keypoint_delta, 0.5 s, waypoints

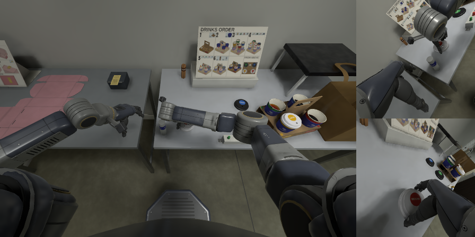R 44 652 407, -1 100 1, 84 0 54, 89, tips 15 -5 125, 24 98 126, 6 99 126, -10 41 58, -21 40 52. L -199 517 316, 0 100 0, -48 0 -88, 96, tips 15 12 123, 23 -105 124, 6 -106 126, -10 -40 66, -22 -39 59. Base. Head 0 56. Camera 720, 0 83 56, 100 0 0

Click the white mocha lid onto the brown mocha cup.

R543447493535501484464500516t501510501i499496501m500494500r500503498l500502498 L500500500500500500500500500t500500501i500500501m500500500r500500500l500500500 B500500500
